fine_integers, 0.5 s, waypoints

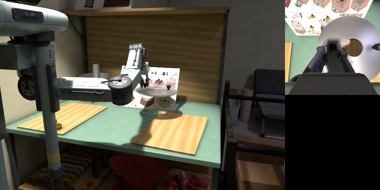R 735 -340 963, 57 -4 -82, -6 -100 1, 21. Base. Camera -589 -667 1242, 94 24 -25, 25 -97 1
73546,-34001,96296,29681,-922,9390,2101,0,0,0

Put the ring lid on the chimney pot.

81411,-18371,106167,29829,223,9579,954,5,-1,-1
